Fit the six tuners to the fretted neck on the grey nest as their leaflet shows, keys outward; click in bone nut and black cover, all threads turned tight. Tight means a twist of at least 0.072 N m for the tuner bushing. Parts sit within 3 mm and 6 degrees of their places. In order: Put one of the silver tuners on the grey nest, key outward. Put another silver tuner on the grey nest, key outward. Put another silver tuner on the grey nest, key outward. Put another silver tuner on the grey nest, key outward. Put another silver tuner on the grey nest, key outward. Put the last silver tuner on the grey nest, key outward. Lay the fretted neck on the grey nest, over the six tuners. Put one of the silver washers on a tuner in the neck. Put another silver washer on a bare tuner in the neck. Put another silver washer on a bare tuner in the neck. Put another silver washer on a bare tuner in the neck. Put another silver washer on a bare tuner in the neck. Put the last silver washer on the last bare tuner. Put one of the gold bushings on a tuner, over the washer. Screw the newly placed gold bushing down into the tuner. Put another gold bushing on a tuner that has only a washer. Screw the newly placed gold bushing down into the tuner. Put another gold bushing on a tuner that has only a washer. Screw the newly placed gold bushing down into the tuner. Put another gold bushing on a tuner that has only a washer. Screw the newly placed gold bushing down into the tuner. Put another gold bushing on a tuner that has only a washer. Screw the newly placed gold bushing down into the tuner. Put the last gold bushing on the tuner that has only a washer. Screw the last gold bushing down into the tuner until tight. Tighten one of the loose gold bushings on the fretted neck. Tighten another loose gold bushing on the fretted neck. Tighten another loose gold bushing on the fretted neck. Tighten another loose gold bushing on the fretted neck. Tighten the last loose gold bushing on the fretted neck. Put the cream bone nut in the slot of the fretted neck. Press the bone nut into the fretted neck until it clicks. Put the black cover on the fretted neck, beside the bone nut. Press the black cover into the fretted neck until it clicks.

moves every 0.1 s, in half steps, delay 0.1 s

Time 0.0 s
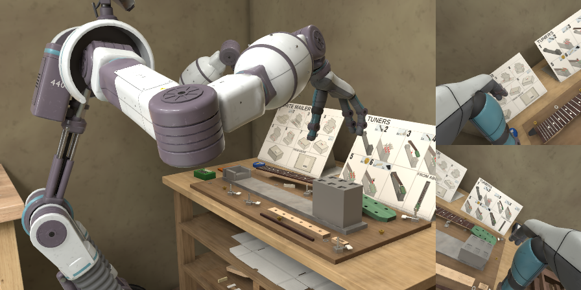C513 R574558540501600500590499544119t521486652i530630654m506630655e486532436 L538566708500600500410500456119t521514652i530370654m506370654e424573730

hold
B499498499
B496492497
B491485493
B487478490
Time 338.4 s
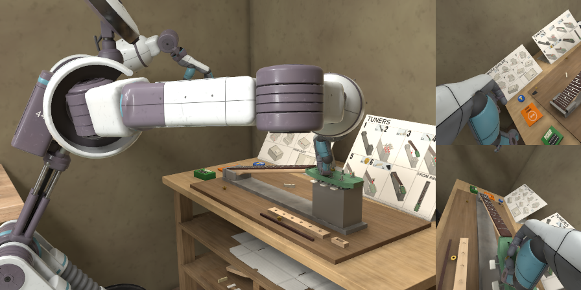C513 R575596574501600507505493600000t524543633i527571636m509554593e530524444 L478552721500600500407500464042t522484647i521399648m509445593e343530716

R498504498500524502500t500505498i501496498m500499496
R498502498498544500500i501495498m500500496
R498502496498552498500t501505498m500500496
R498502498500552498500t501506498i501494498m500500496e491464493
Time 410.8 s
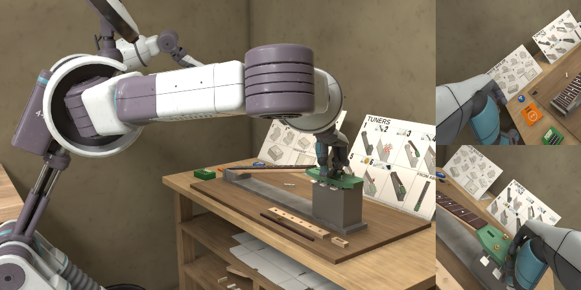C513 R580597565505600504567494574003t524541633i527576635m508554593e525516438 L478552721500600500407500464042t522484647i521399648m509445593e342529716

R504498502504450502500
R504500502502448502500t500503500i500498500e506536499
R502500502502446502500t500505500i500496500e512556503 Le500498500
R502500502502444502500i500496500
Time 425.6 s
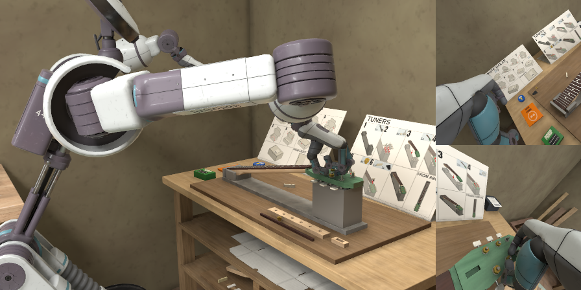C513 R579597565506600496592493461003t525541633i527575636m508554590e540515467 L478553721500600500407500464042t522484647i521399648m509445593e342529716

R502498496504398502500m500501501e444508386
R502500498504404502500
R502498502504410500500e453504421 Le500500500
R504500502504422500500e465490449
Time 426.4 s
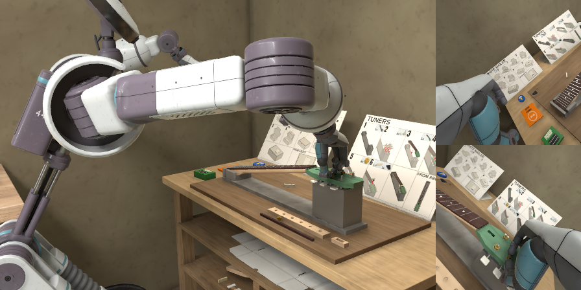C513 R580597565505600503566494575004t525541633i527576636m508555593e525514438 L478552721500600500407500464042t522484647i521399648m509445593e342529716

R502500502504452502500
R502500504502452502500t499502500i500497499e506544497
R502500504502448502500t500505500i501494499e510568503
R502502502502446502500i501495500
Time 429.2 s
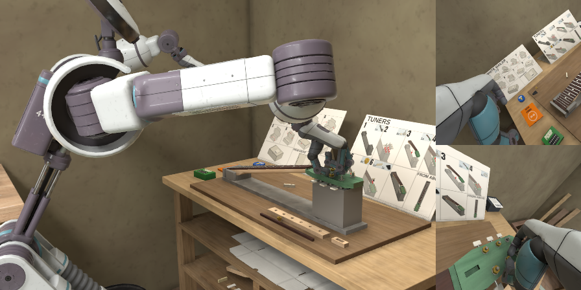C513 R579597565507600497593493464000t524543633i527572636m509556578e540515465 L478553721500600500407500464042t522484647i521399648m509445593e343529716

R502500496502400500500t500498500i499503500
R504500498504404502500t500499500e446510405
R504500500504412502500m500500502e454498428
R504498500504424500500m500499506e466488453
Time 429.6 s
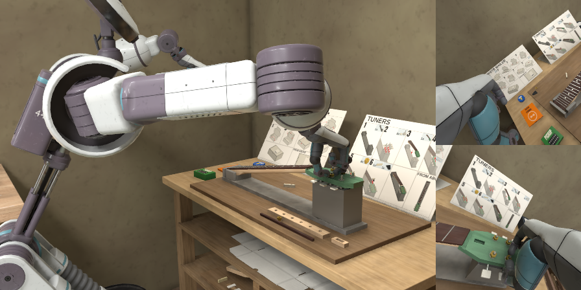C513 R580597564506600500594494534004t524541633i526575636m509556578e530516445 L478552720500600500407500464042t522484647i521399648m509445593e342529716

R502498500504432502500m500499507
R504498502504438502500m500499506
R504500500504444502500m500500506e493490493
R504498500504450502500m500500506
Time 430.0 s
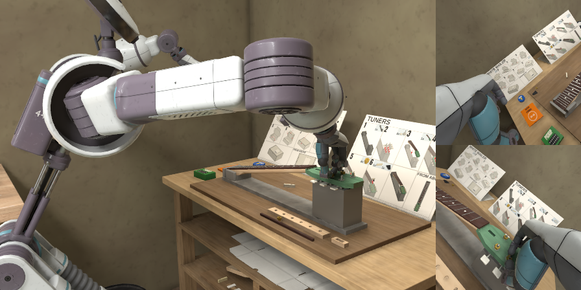C513 R580597565505600504564494576004t524541633i526576636m509554585e525514438 L478552721500600500407500464042t522484647i521399648m509445593e342529716

R504498502504452502500e502526496
R502498504502450502500t500503501i500496500m500500503e508554497
R502502502502446502500t500505501i501494500m500500502e510566501
R502502502502444502500
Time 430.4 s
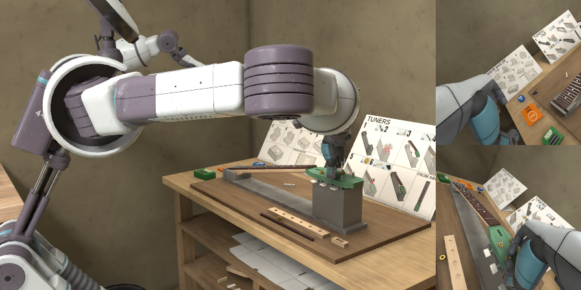C513 R580597565503600506533493594003t524542633i526575636m509554592e525518438 L478552721500600500407500464042t522484647i521399648m509445593e343529716

R502500502502456502500t500499499i500499499
R502500504502478502500t500501498i501496497m500500499
R500502502500504500500t500502498m500500497
R498500498500532500500t500503499m500500496
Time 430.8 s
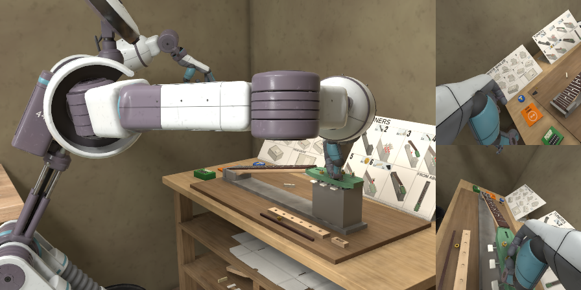C513 R580597566500600507504493600000t524543633i527572635m509554592e528526440 L478552721500600500407500464042t522484647i521399648m509445593e343530716

R498500496500548500500t500504499m500500496e484470480
R498500498500554500500i501496499m500500496
R498500498500552500500t501504498i501495498m500500496
R498502498500550498500t501505498i500494498m500500496e492464497
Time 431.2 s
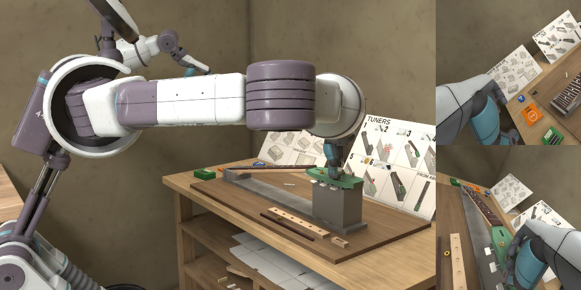C513 R580597565502600507532493594000t524544633i527572635m509554587e525521437 L478552721500600500407500464042t522484647i521399648m509445593e343529716

R498502498500552498500t501506497i500493497m500500496
R496500498498554498500i501493497m500500497
R498502498498558500500t501507497m500501497
R498502500500562498500m500501497e514500519
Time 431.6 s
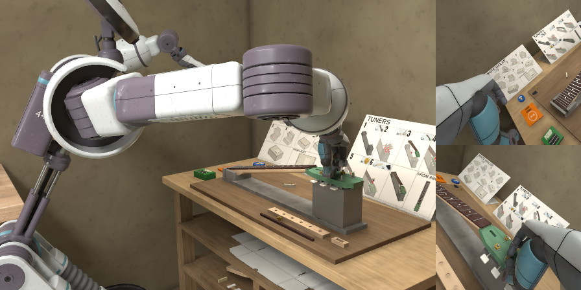C513 R580597565504600505565493576000t524544633i527572636m509554582e525517437 L478553721500600500407500464042t522484647i521399648m509445593e343530716

R496500500500572498500
R496500500498582498500
R496502500498590498500e545492576
R496500502496596498500
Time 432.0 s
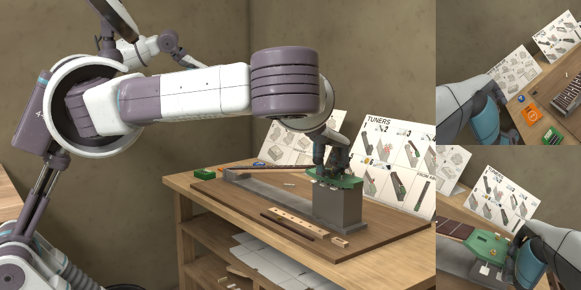C513 R580597564506600503594493533000t525544633i527572636m509555579e529517443 L478552721500600500407500464042t522484647i521399648m509445593e343529716

R496500502496600498500e556490618
R498502504496602498500m500501499
R498500504496580500500t500503499i501497498e539498600
R498500502494540499500t501500500i500501500m500499500
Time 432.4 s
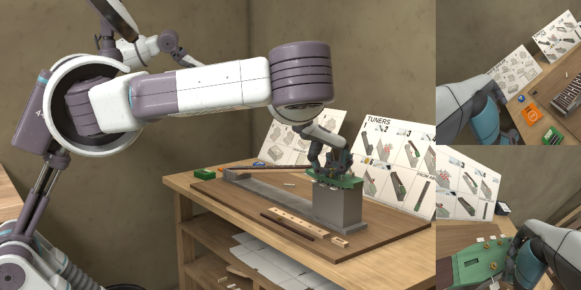C513 R579597564507600499593493463000t524544633i527571636m509556579e540516464 L478552721500600500407500464042t522484647i521399648m509445593e343529716

R500500500496512500500t500499500m500499501
hold
Rt500498500i500501500
Rt500497500i499504500m500499504
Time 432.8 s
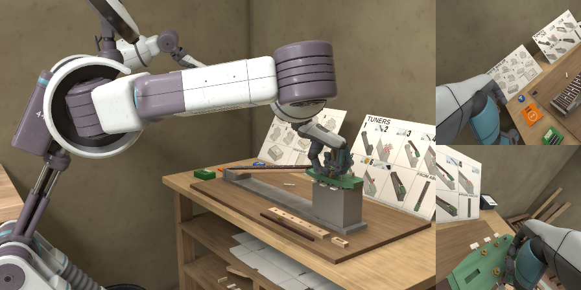C513 R579597564506600497584493447000t524544633i527572636m509555579e542516471 L478552721500600500407500464042t522484647i521399648m509445593e343530716

Rt500498500m500500507
Rm500499509
R500500500500490500500m500500508
R502500498500454500500i500500499m500500506
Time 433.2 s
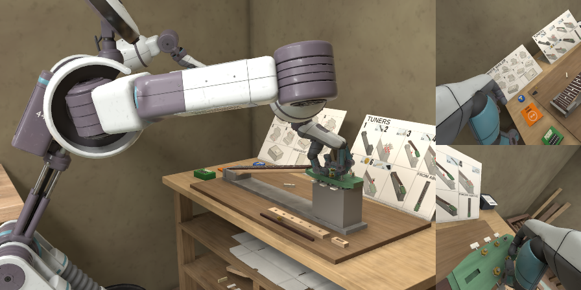C513 R579597565506600496585493447004t524541633i526576636m509554587e542516471 L478553721500600500407500464042t522484647i521399648m509445593e343530716

R502500498500416502500e464498406
R502500496502400502500
R502498496502400500500e446508387
R502502496504404500500e445506399
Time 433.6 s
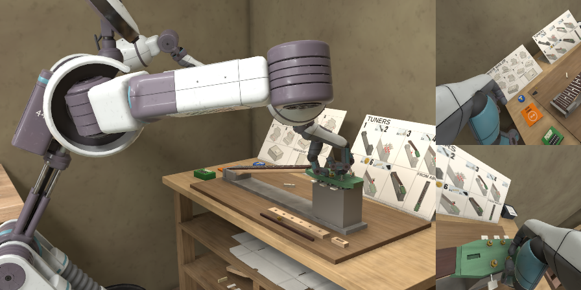C513 R579597565506600498600494495004t524541633i526576635m509554592e536516456 L478552721500600500407500464042t522484647i521399648m509445593e342529716

R504498500504408500500
R502500502504420502500e461494440
R504498500506432503500
R504498500504436502500e482490476
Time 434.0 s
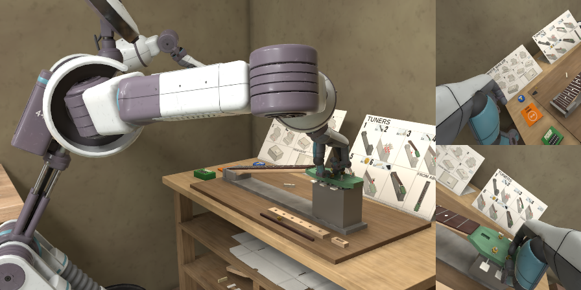C513 R580597565506600502582494557004t524541633i526576635m509554592e527516440 L478552721500600500407500464042t522484647i521399648m509445593e342529716

R504500500504442502500
R504500502504448500500
R502502502504450502500
R502498502502450502500t500502500i500498500e506540499
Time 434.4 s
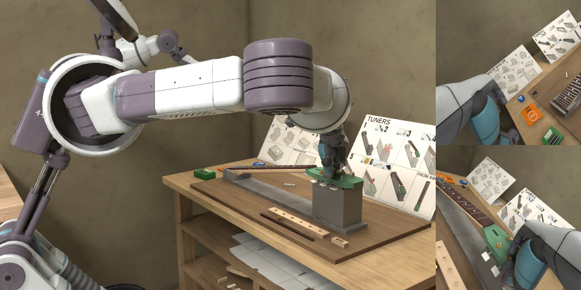C513 R580597565504600505551493586004t524541633i526576635m509554592e525514438 L478553721500600500407500464042t522484647i521399648m509445593e342529716

R502498504502448502500t500505500i501496500e510564503
R502502502502444502500i501496500
R502500502502450502500t500499500i501496500
R502500502502472502500t500499500i499500500
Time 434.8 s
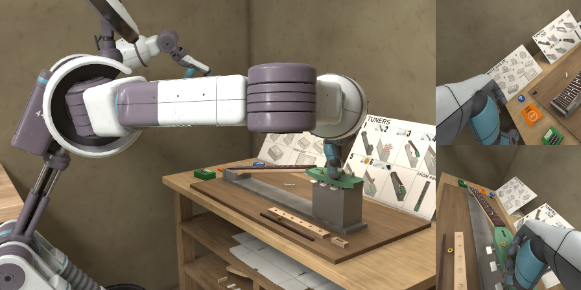C513 R580597565502600507515493599000t525544633i527573635m509554592e527524438 L478552721500600500407500464042t522484647i521399648m509445593e343529716

R500500502500500502500t500501499i500498499m500500499
R498500500500528500500t500503499m500500497
R498500498500548500500t500504499i500497499m500499496e486470483
R498500496500554500500m500500496
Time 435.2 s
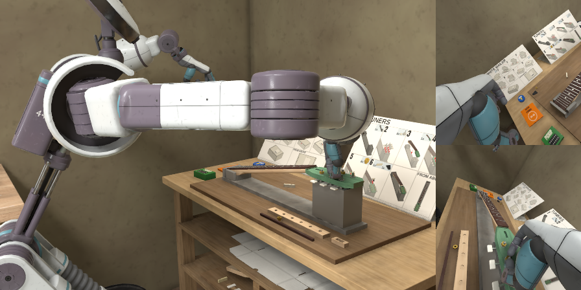C513 R580597566501600507512493599000t524543633i527572635m509554591e527525439 L478553721500600500407500464042t522484647i521399648m509445593e343529716

R498500498500554498500i501496498m500500496
R498500500500552498500t501505498i501495498m500500496e492464497
R498500498500550500500m500500496
R498500498498552500500i501494497m500500497
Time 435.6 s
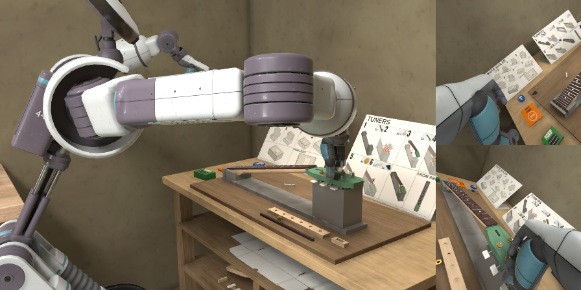C513 R580597565503600506549493587000t524544633i527572635m509554586e525518436 L478552721500600500407500464042t522484647i521399648m509445593e343530716

R498502500498558498500t501506498i501493497m500501497
R498502500500562498500t501507497m500501497e514504519
R496500500500570498500
R496502500498580498500m500501498e533494551
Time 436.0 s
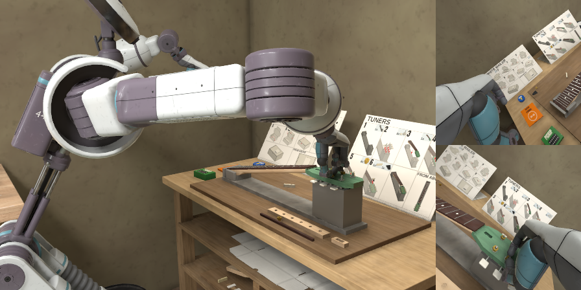C513 R580597565505600505580494560000t524544633i527572636m509555581e526518438 L478552721500600500407500464042t522484647i521399648m509445593e343529716

R496502502498590498500
R496500502496596498500e553490599
R498500502496600498500e556488618
R498500504496604498500
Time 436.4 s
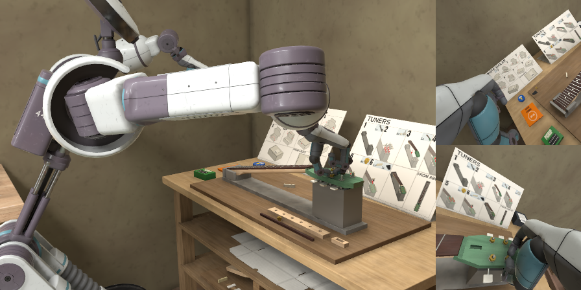C513 R579597564506600502600494501000t525545633i527572636m509556579e534517452 L478552721500600500407500464042t522484647i521399648m509445593e343529716

R498500504494582497500t500503499i501496498e541500604
R498500502494542499500t500501500i500501500
R500500500496492500500t500499500
R502502498498440502500i500501500e477494440
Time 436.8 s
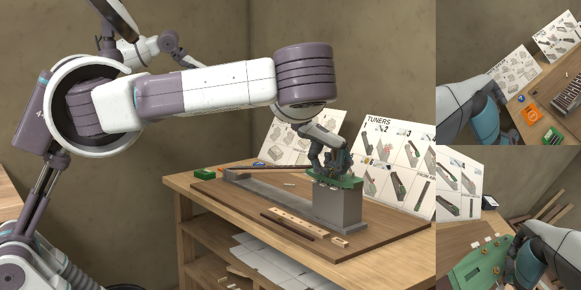C513 R579597565506600497585493448000t524545633i527572636m509556579e542516470 L478553721500600500407500464042t522484647i521399648m509445593e343529716

R504500496500408502500t501498500i500501500
R502498496502398500500t500498500i499502500e448506387
R502502496502400500500t500497500i499503500
R504500498504406500500t500498500m500499502e446506407
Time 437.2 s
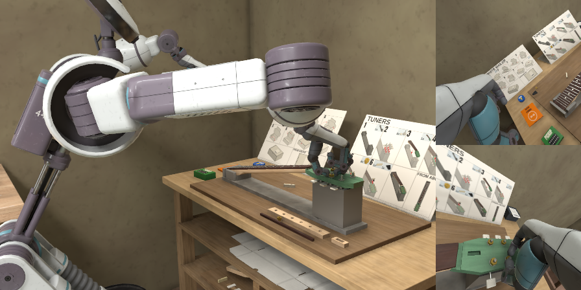C513 R579597565507600499600493502002t525543633i527574636m509556579e535516454 L478552721500600500407500464042t522484647i521399648m509445593e342529716

R504500500504414502500t500499500m500499506e454494430 Le502502502
R502498500504424502500i500500499m500499509e466486453
R502498500504432502500
R504500500504438502500m500500505
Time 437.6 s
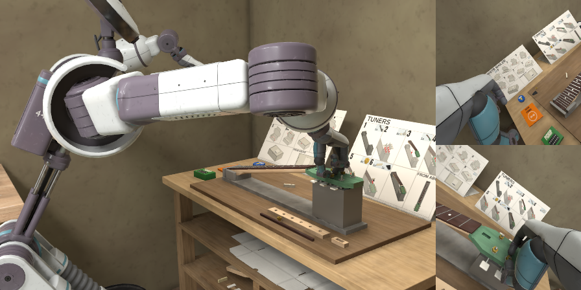C513 R580597565506600502579494561004t525541633i526576636m509555586e527515440 L478552721500600500407500464042t522484647i521399648m509445593e343530716

R504498500504446502500m500500504e493494491
R504498500504450502500
R504500502502452500500m500500502
R502502502502450502500t499504500i500496500e508546499
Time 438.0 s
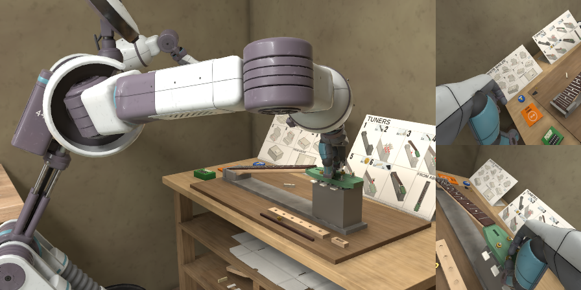C513 R580597565504600505548494587004t525541633i526576635m509554592e525514438 L478552721500600500407500464042t522484647i521399648m509445593e343529716

R502500504502448502500t500505500i501495500
R502502502502446502500i501495500
R502500502502456502500t500499500i500499500
Rt500501498i500498498
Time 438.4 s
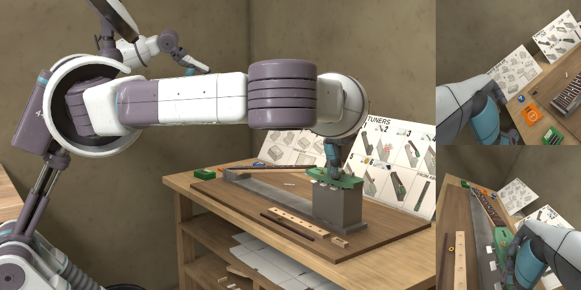C513 R580597565502600507512493599000t525544634i527572636m509554592e527523439 L478552721500600500407500464042t522484647i521399648m509445593e343529716

R500502502500508502500t500503498i501497498m500500497
R500500498500534500500i501496499m500499496
R498500496500550500500t500505499i500496499m500500496
R498500498500554500500t500505498i500495498m500500496
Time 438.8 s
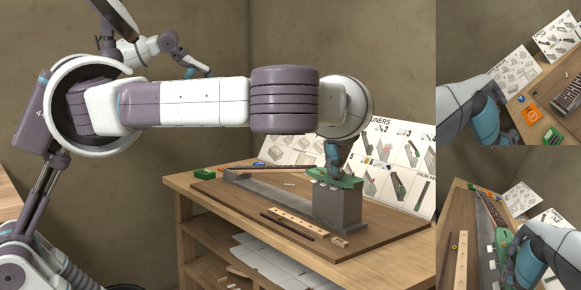C513 R580597566501600507514493599000t525543633i527572635m509554590e527523439 L478553721500600500407500464042t522484647i521399648m509445593e343529716

R498500498500552498500t501506498i501494497m500500496e489468491
R498500498500550498500i501493497m500500496e492464497
R498502498500550498500t501507497m500500496
R498502498498554500500i501493496m500500496
